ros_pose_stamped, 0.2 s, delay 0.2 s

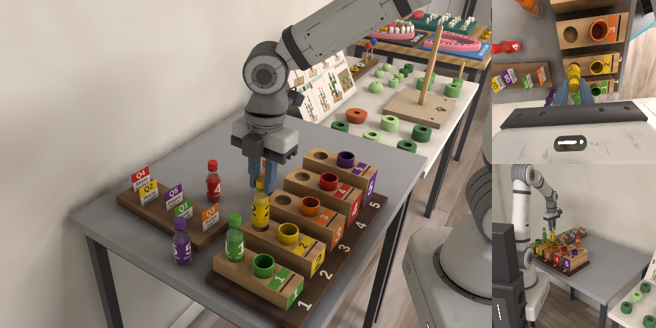R 477 -52 949, 1 0 -100, -84 53 -1, 21. Base. Camera 471 610 1417, 5 -84 -54, -100 -6 1
pose: {position: {x: 0.4769, y: -0.0524, z: 0.9488}, orientation: {x: -0.482, y: 0.876, z: -0.003, w: 0.003}}
gripper: {position: 0.0210}
base: {forward: 0.0000, left: 0.0000, turn_left: 0.000}

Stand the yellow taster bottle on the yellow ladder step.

pose: {position: {x: 0.4755, y: -0.0517, z: 0.9402}, orientation: {x: -0.482, y: 0.876, z: -0.003, w: 0.003}}
gripper: {position: 0.0161}
